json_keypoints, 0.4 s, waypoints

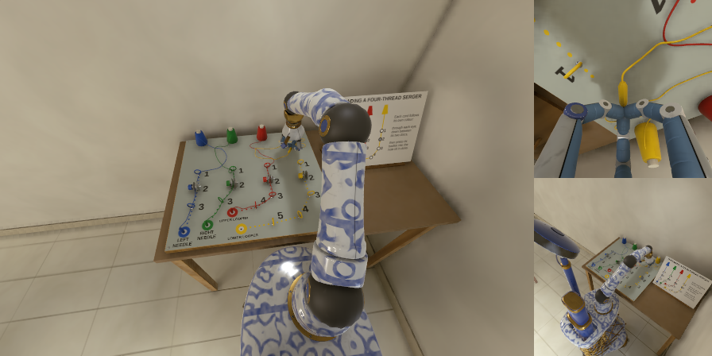R 665 -50 824, 19 -12 -98, 89 43 12, 0, tips 0 -7 133, 7 5 133, -6 4 132. Base. Head -6 51. Camera 15 143 1426, 62 -7 -78, -11 -99 0
{"arm": {"points": [642.4, -36.6, 940.7, 656.2, -54.8, 822.5, 674.1, -46.1, 824.9], "thumb": [0.0, -6.8, 133.1], "index": [7.3, 4.7, 133.1], "middle": [-6.5, 4.3, 132.2]}, "base": [0.0, 0.0, 0.000], "head": [-0.113, 0.897]}

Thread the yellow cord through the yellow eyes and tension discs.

{"arm": {"points": [634.5, -45.4, 937.2, 658.5, -61.1, 820.3, 673.2, -47.9, 823.2], "thumb": [0.0, -4.3, 130.6], "index": [3.4, 1.4, 130.2], "middle": [-3.8, 2.3, 130.2]}, "base": [0.3, -0.7, 0.000], "head": [-0.111, 0.897]}
